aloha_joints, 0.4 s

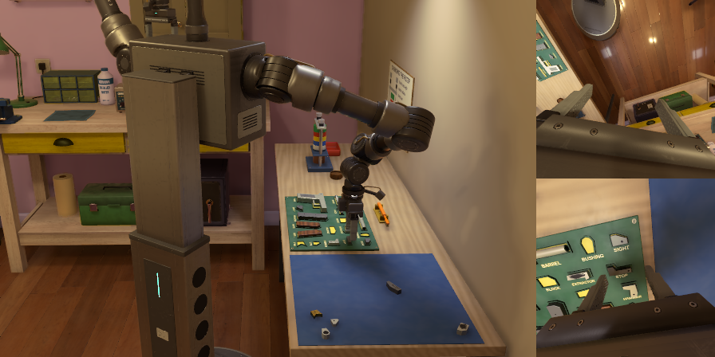R joints 54 60 -97 115 -60 -32 12, 321 -374 44, 0 0 -100, -82 -58 0, 65. L joints -4 139 22 117 -74 49 135, 366 430 577, 0 0 -100, 0 100 0, 110. Torso joints 867. Base. Camera -1204 -1049 863, 78 51 -36, 54 -84 0
[-0.067, 2.428, 0.377, 2.034, -1.296, 0.852, 2.360, 1.00, 0.940, 1.051, -1.699, 2.009, -1.043, -0.550, 0.211, 0.59, 0.867, 0.000, 0.000, 0.000]

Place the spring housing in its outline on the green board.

[-0.068, 2.428, 0.376, 2.032, -1.296, 0.852, 2.359, 1.00, 0.878, 1.317, -1.706, 2.112, -0.906, -0.531, -0.156, 0.59, 0.867, 0.000, 0.000, 0.000]
